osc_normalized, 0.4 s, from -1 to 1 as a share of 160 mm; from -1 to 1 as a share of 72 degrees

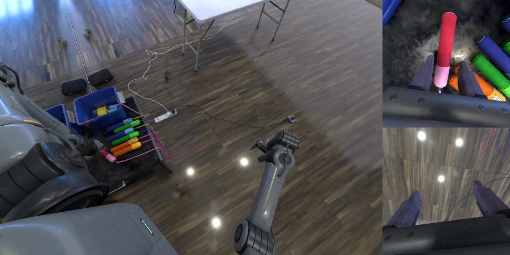R 579 -106 169, 0 0 -100, 0 100 0, 94. L -6 569 86, -4 26 -97, 98 17 0, 44. Base. Head 43 66. Camera 203 41 901, 30 28 -91, 68 -73 0

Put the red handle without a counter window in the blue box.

[0.000, 0.000, 0.000, 0.000, 0.000, 0.000, -1.00, -0.035, 0.112, -0.284, -0.002, 0.001, 0.023, 0.06, 0.000, 0.000, 0.000, 0.000, 0.000]
